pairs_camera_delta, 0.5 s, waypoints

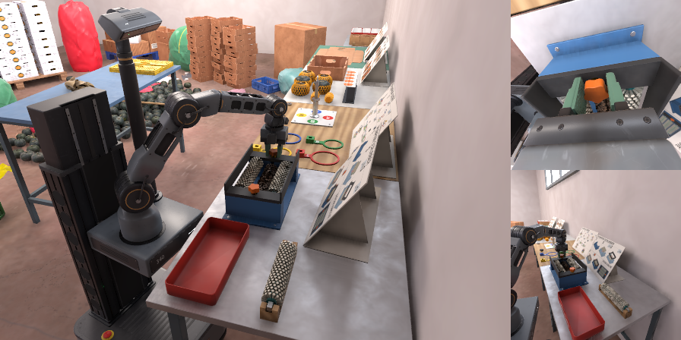R 71 -68 1388, 1 86 50, 96 14 -25, 34. Base. Camera 757, -1 -86 -51

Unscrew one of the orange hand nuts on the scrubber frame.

position x=-1 y=+0 z=+0 rotation rx=-0.3 ry=-29.1 rz=-17.1 grip=-34 | base forward=+0 left=+0 turn_left=+0.0
